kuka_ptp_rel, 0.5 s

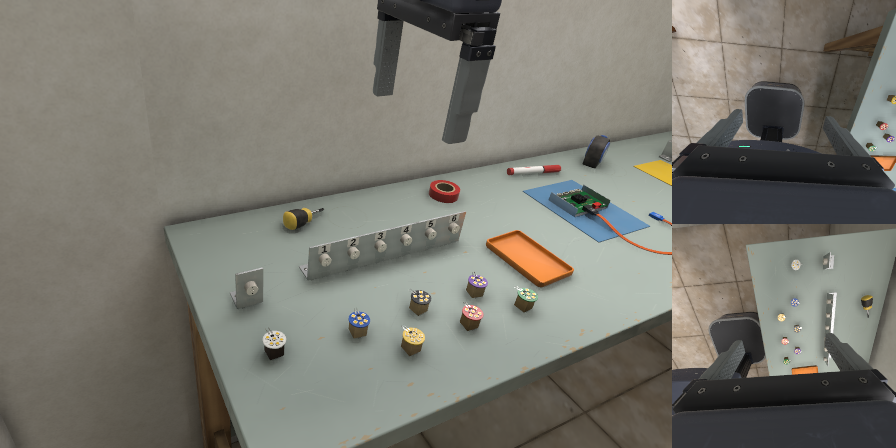R joints 17 10 -6 81 -17 81 -22, 404 -450 347, 0 0 -100, 0 -100 0, 110. L joints -47 34 -5 94 -13 67 50, 374 -52 279, 0 0 -100, 0 -100 0, 110. Torso joints 493. Camera 693 -83 512, -42 -72 -56, -89 45 8

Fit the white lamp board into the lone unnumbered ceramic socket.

R: PTP_REL {A1 -0.57, A2 1.79, A3 -0.82, A4 2.07, A5 -0.37, A6 -5.52, A7 8.28}
R: GRIP(95.0)
L: PTP_REL {A1 -0.01, A2 0.06, A3 0.01, A4 -0.15, A5 0.03, A6 0.18, A7 -0.02}
